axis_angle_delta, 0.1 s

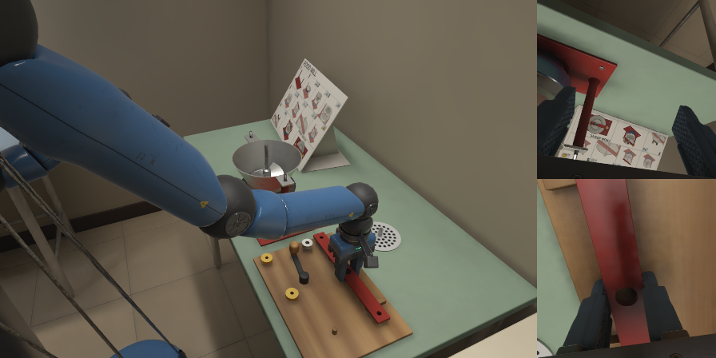R 587 -251 27, 0 0 -100, -98 22 0, 32. L 396 270 186, 56 4 -83, -6 100 0, 94. Base. Camera 108 -618 721, 46 67 -58, 82 -58 -2

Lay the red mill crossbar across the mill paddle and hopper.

right position: 0.1 0.0 1.4; gripper: 0.0
left position: 0.0 0.0 0.0
base: 0.0 0.0 0.0
